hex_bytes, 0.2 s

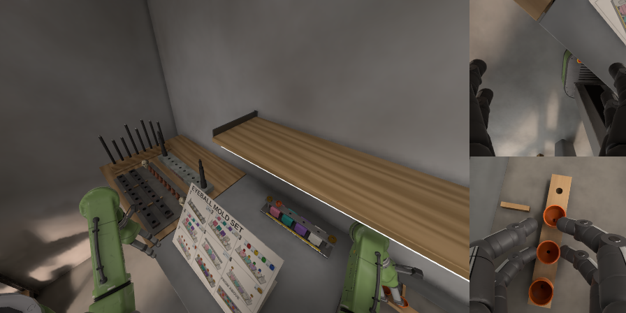R 522 684 175, 50 81 -31, -53 0 -85, 19, tips 19 -18 147, 18 17 146, -18 21 147, -18 -20 147. L -353 607 278, 0 100 0, 100 0 -7, 126, tips 18 74 147, 18 -74 147, -18 -74 147, -18 74 147. Base. Camera 743, 0 59 81, 100 0 0

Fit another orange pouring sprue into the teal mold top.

84D7FF797800800800D6F8008008008008008008007F3803800800800800800800800800800000800800800800800800800800800800800800800800800
